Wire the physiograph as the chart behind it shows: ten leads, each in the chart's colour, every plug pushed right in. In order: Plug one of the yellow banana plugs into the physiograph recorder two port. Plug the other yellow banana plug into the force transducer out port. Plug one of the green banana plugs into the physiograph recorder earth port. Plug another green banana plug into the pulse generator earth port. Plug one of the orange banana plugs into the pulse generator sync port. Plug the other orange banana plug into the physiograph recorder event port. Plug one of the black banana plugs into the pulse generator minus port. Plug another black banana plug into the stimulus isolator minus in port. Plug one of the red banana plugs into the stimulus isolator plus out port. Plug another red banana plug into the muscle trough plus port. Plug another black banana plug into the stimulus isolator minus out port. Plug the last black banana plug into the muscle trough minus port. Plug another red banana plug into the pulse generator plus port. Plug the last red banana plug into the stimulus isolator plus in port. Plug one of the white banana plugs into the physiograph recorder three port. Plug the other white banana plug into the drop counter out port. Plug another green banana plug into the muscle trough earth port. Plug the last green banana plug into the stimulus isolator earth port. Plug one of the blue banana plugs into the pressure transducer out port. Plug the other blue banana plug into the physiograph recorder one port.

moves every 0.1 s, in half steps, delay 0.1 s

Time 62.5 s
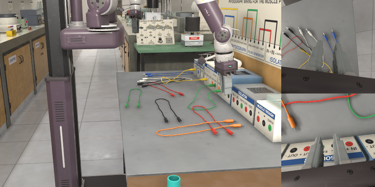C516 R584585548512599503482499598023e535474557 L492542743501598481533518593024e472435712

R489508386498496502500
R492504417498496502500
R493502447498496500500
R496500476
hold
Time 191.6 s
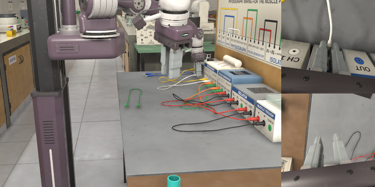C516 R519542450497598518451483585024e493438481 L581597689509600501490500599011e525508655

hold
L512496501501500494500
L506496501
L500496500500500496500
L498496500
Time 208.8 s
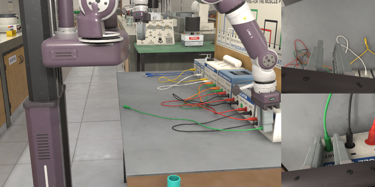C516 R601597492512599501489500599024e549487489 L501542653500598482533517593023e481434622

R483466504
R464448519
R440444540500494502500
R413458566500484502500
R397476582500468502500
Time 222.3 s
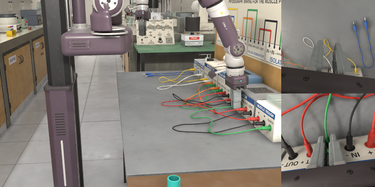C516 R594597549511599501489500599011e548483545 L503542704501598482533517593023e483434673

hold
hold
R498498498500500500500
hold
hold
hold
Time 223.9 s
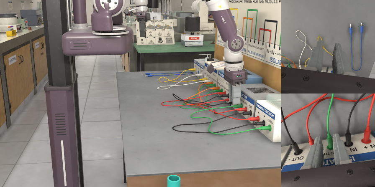C516 R590588546510599505489497599024e545473541 L504546707507599485498515599023e482435675

R428438414506496503500 L505536527506404499500
R420448398506492503500 L507538529506404501500
R418454393504486504500 L507538529504404500500
R418454393504482504500 L507538531506404501500
R418450395504482504500 L507538531506404503500
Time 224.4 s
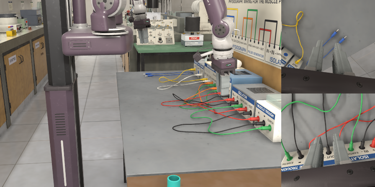C516 R570574521508599510479492598024e533456523 L505556715513599499421511561023e484441681

R418448399504484504500 L507536531504406502500
R418446399504482504500 L507538531504404502500
R418440399504482504500 L509538531504404504500
R418438399504482504500 L509538531504404504500
R419438402504482504500 L507538531502406504500
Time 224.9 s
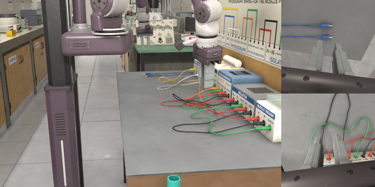C516 R549559495504599515465487593024e515444508 L508567723504599509403506478023e490449687

R417436403503482506500 L507538531502404504500
R423438408503482506500 L507538533500406504500
R430442415503484506500 L507538533500404504500
R446458436502486504500 L507538531500404504500
R464472458500490504500 L507538531500406502500
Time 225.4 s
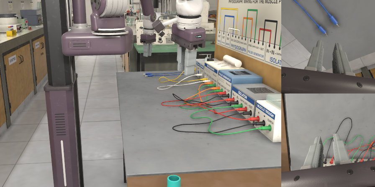C516 R529543472499598519451483585024e502437500 L510578732491600505463501407023e496463694

R482486478 L505538529498406502500
L505534527498408502500
L504524520500424500500
L503516512500450500500
R496500498 L501506506502474498500
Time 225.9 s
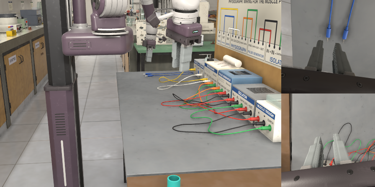C516 R528542471497598519450482585024e501437499 L512586738490599496527499404023e497476699

hold
hold
L498498498500500500500
hold
L498500500
L498514498500502500500
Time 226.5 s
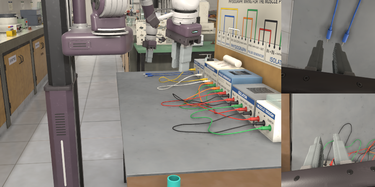C516 R528542471497598519450482585024e501437499 L511586738490599497529500404023e497476699

L498534496500504500500
L499554494500504500500
L498564496500504500500
L498564496500504500500
L498554498
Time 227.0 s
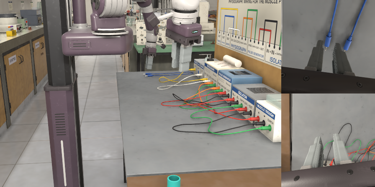C516 R528542471497598519450482585024e501437499 L511600737490599497526499403023e498488701

L498538498
L498524498
L498510500
L498502500502500500477
hold
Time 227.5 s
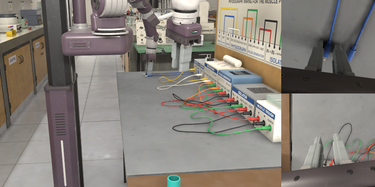C516 R528542470497598519450482585024e501437499 L511606737489599497525500403012e499493701

L498502500
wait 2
L500496500500500500500
L502488498500502500500
L509470495500512500500
L513454489500526500500
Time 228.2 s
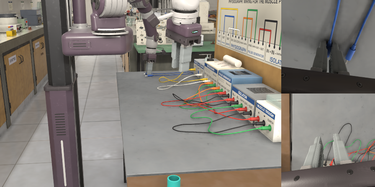C516 R528542471497598518450482585024e501437499 L512604736490599498524500403011e499490700

L518442486500550500500
L524434484498574500500
L532436481498588502500
L539442476498592502500
L545452470498592500500
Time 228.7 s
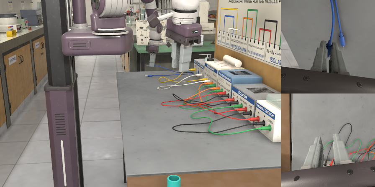C516 R528542471497598518450483585024e501437499 L520588732490599505457500410011e504475694

L552460467498592500500
L556470465500592500500
L560476462500592500500
L560486462498590500500
L562492462498592500500
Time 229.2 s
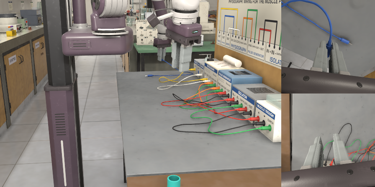C516 R528542470497598519450482585024e501437499 L533580723496599510407500464011e511467686

L560502462500590500500
L560508462500590500500
L560512462498590500500
R498498500 L560516462498592500500
L560522466500592498500
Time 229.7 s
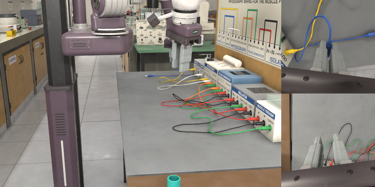C516 R528542470497598519450482585024e501437499 L550582713504599509411499546011e518469680

L559524470500592498500
L558530478498592498500
L558538484498592500500
L547538495500572498500
L536536500500548498500
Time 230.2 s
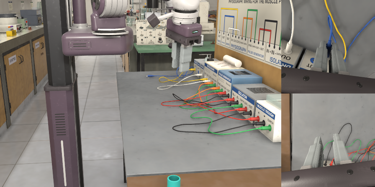C516 R528542470497598519450482585024e501437499 L566591707509600502474500597011e525482678

L524524502500524498500
L514516501
L506506503
hold
hold
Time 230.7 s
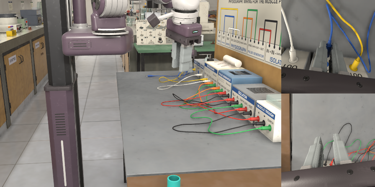C516 R528542470497598519450482585024e501437499 L571596707511599501489500599011e527488678

L498498500
hold
L506504501
L514508501500500502500
L514508501
L512502501
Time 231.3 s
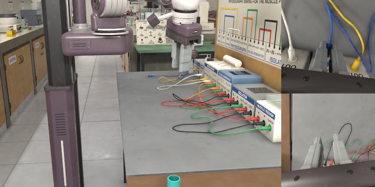C516 R528542470497598519450482585024e501437499 L573597707510600501489500599011e528491678

L508498499
L508496501
L512498501
L516500502
L518498502
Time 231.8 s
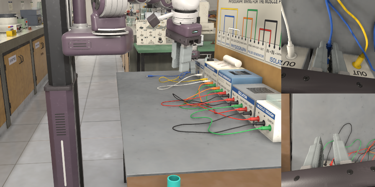C516 R528542470497598519450482585024e501437499 L576597707509600501489500599011e528494677

L520498502
L520498502
L520498502500500496500
L522498502
L520498502
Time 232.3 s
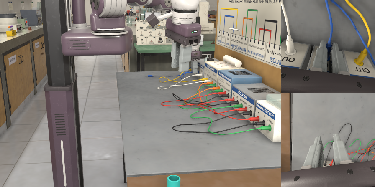C516 R527542470497598519450482585024e501437499 L579597708509600500489501599011e529498677

hold
hold
L508498501
L500498500
hold
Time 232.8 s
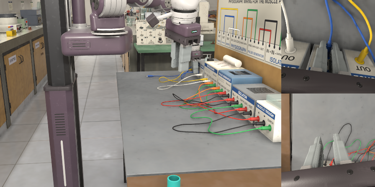C516 R527542470497598519450482585024e501437499 L579597708509600501489500599011e529497677

L500498498
L500498498500500500500
hold
hold
L498498500500500500500
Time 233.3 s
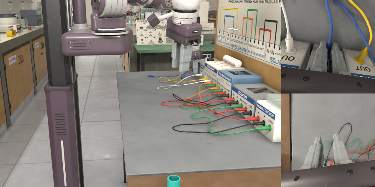C516 R528542470497598519450482585024e501437499 L579597708510600501489500599011e529496677

hold
hold
hold
L498498500500500500513
hold
hold
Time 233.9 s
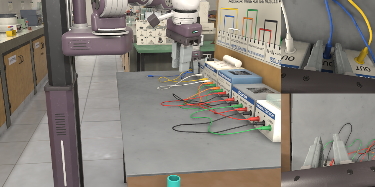C516 R528542470497598519450482585024e501437499 L579597708509600501489500599024e529496677

L498494500500500498500
L496488500
L494476499
L490464499
L478456502500492500500
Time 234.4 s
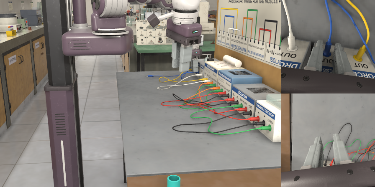C516 R528542470497598519450482585024e501437499 L578593708511599501489500599024e529491677

L463456506500480500500
L453462511500456500500
L444476515498430502500
L440484516498412502500
L440490518500408500500
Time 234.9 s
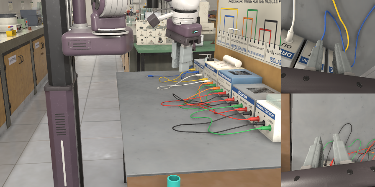C516 R528542470497598519450482585024e501437499 L566585711509599505444500583024e524477679

L440494516500408500500
L438494516500408500500
L436496516500408502500
L436498518500410502500
L438498518500410500500
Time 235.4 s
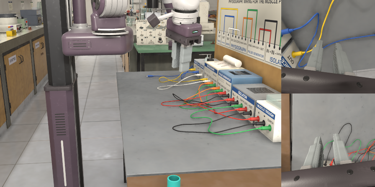C516 R528542470497598519450482585024e501437499 L548584716501599510400500506024e518472681

L438500516500408500500
L438500516500408500500
L438500516500408500500
L438500516500408500500
L436502514500408500500
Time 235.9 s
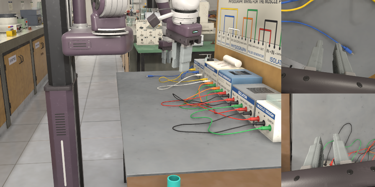C516 R528542470497598519450482585024e501437499 L532584720493600507430500429024e511470686

L436502514500408502500
L438502516500410502500
L440502514500410500500
L444502513502410500500
L457502510502424500500
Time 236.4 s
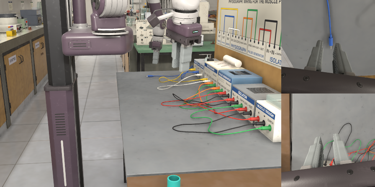C516 R528542471497598519450482585024e501437499 L518585724490599500498500400024e503471692

L471500507500448500500
L484500502500472500500
hold
L498498500500498502500
hold
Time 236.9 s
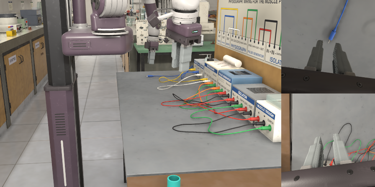C516 R528542470497598519450482585024e501437499 L514586725489599497523500403024e501471693

hold
L498502498500502498500
L499518494500510498500
L497538488500520500500
L498556484500524500500
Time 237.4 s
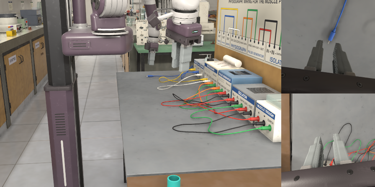C516 R528542470497598519450482585024e501437499 L514590723490599498516499401024e501474694

L499566486500524500500
L499562490502518500500
L499552494502510498500
L498536496
L498520498
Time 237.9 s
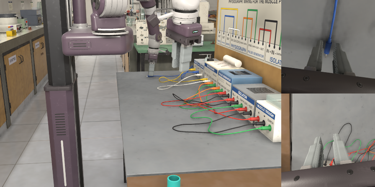C516 R528542471497598519450482585024e501437499 L514605721490599499503500400024e503486695

L498508500500500500500
L498502498500500500476
hold
L498502500
hold
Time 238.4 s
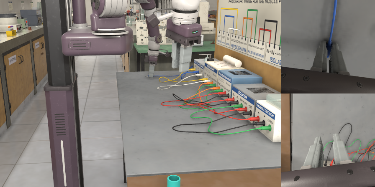C516 R528542470497598519450482585024e501437499 L514606721490599500503500400011e504487695

L498500502
L500492500
L505480494500502500500
L511458487500514500500
L516440481500532500500
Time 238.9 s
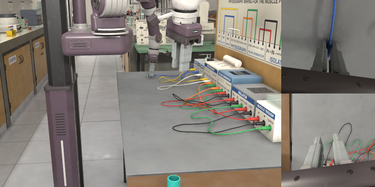C516 R528542471497598518450483585024e501437499 L516602720490599500499500400011e504483693

L524426476500558502500
L533422467500582502500
L542428458498592502500
L549438451498594500500
L556450443498596500500
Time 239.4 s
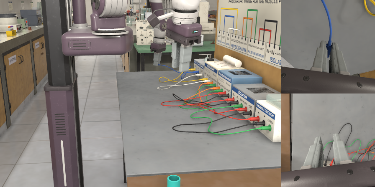C516 R528542470497598518450482585024e501437499 L525583710492599508434501425011e509465683

L562464438498598500500
L565476434498596502500
Re500502500 L567486432500596500500e540482458
L567498432498598500500
L567508432496598502500
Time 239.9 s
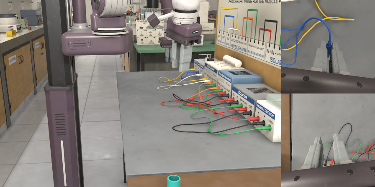C516 R528542470497598519450482585024e501437500 L542578694500599511400499503011e518458670

L567518432496596502500
L567522436496596500500
L567528436498598500500
L566534440498598498500
L569540451498596496500
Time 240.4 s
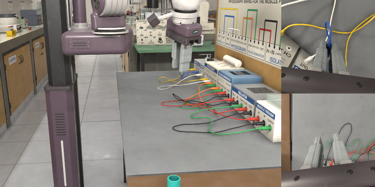C516 R528542470497598519450482585024e501437500 L560585677506600506439499579011e529465661

L566546462501590494500
L558546480501572494500
L545540494500546496500
L530530501498524498500
L518518502
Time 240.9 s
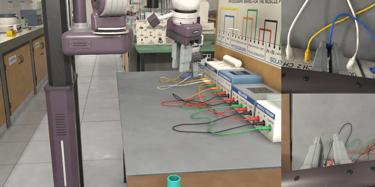C516 R528542470497598519450482585024e501437500 L574596672511599501489500599011e535478659

L508508503
hold
hold
hold
L506500503
L512500505502500502500
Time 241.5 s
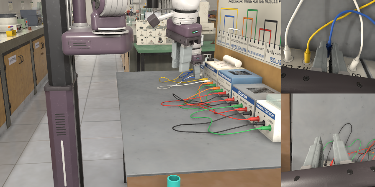C516 R528542470497598519450482585024e501437500 L575597672511599501489500599011e536480659

L512500503
L512500501500500500500
L514500501
L518498504
L518498502
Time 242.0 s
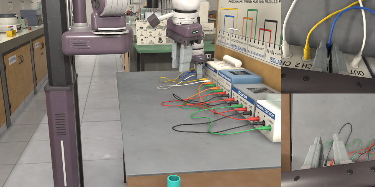C516 R528542470497598519450482585024e501437500 L579597672510600501489500599011e537483659

L522498502
L520498502500500496500
L522498504
L522498504
L520498504
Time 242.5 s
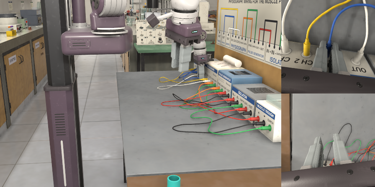C516 R527542470497598519450482585024e501437500 L582597673510600501489500599011e537485658

hold
hold
L508498501
L500498500
hold
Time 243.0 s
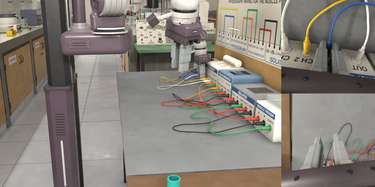C516 R528542470497598519450482585024e501437500 L582597673510599501489500599011e537484658

hold
hold
L498498500
hold
L498498500500500500500
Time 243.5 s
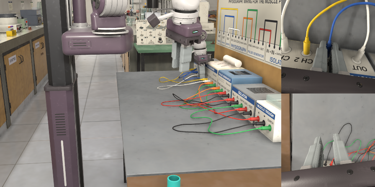C516 R528542470497598519450482585024e501437500 L582597673511599501489500599011e537484658

hold
L498498500500500500513
hold
hold
L500498500
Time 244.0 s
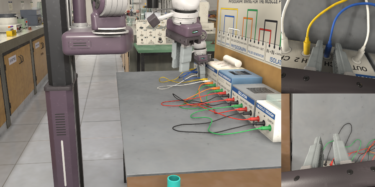C516 R528542470497598519450482585024e501437500 L582597673511599501489500599024e537484658

L500496500
L496486502498500500500
L492472501496500500500
L475452506494500501500
L454432514494502501500
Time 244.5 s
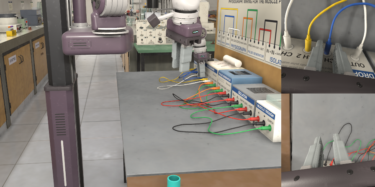C516 R528542470497598519450482585024e501437500 L580592673510599499489502599024e536478659

L425426527494504501500
L400430540492506501500
L385440549492510501500
L380444552494516503532
L380442550494522503500
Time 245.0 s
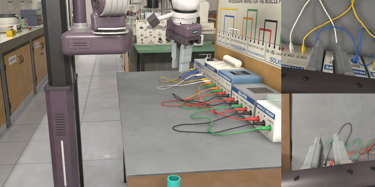C516 R528542470497598519450482585024e501437500 L555574683510599493497508600024e520457669

L383440549493522505500
L385436547493522505500
L385432545493522505500
L385428545496522504500
L385426543495522506500
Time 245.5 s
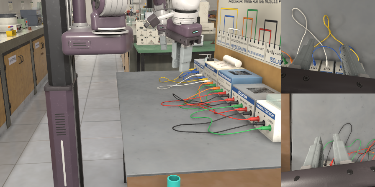C516 R528542470497598519450482585024e501437499 L526557696507599486517513598056e499442675

L391428542493522505500
L402436539493520505500
L427450529497516506500
L452468517499512506500
L475484510500506504500
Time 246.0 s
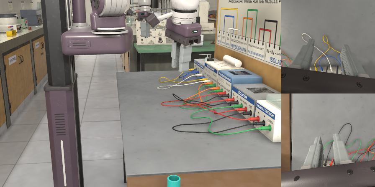C516 R527542470497598519450482585024e501437500 L505543704502598482532517593056e485434674

hold
hold
hold
hold
hold
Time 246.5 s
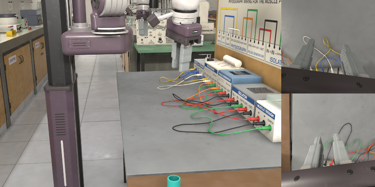C516 R528542470497598519450482585024e501437500 L504542704501598481533517593056e484434674

hold
hold
hold
hold
hold
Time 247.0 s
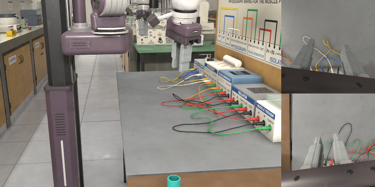C516 R528542470497598519450482585024e501437500 L504542704501598481533517593056e484434674

done
